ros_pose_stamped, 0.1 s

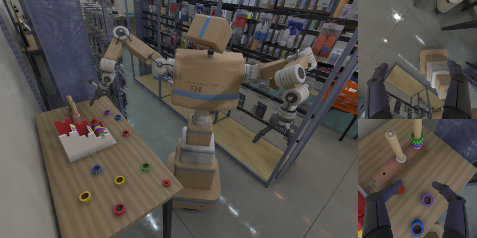R 85 -717 126, -5 -58 -82, -100 9 0, 64, tips 0 -41 146, 0 40 146. L 453 280 235, 0 0 -100, 0 -100 0, 126, tips 0 75 146, 0 -74 147. Base. Camera 1060 -108 772, -80 -4 -60, -8 100 5
right_pose: {position: {x: 0.0845, y: -0.7170, z: 0.1257}, orientation: {x: 0.642, y: -0.704, z: 0.205, w: 0.224}}
right_gripper: {position: 0.0644}
right_thumb: {thumb_x: 0.0000, thumb_y: -0.0408, thumb_z: 0.1457}
right_index: {index_x: 0.0000, index_y: 0.0402, index_z: 0.1461}
left_pose: {position: {x: 0.4531, y: 0.2799, z: 0.2346}, orientation: {x: -1.000, y: 0.000, z: 0.001, w: 0.001}}
left_gripper: {position: 0.1261}
left_thumb: {thumb_x: 0.0000, thumb_y: 0.0745, thumb_z: 0.1460}
left_index: {index_x: 0.0000, index_y: -0.0740, index_z: 0.1466}
base: {forward: 0.0000, left: 0.0000, turn_left: 0.000}

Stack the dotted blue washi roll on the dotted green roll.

right_pose: {position: {x: 0.0873, y: -0.6743, z: 0.1080}, orientation: {x: 0.575, y: -0.760, z: 0.183, w: 0.242}}
right_gripper: {position: 0.0649}
right_thumb: {thumb_x: 0.0000, thumb_y: -0.0414, thumb_z: 0.1457}
right_index: {index_x: 0.0000, index_y: 0.0412, index_z: 0.1461}
left_pose: {position: {x: 0.4532, y: 0.2798, z: 0.2346}, orientation: {x: -1.000, y: 0.000, z: 0.001, w: 0.001}}
base: {forward: -0.0001, left: -0.0001, turn_left: 0.000}
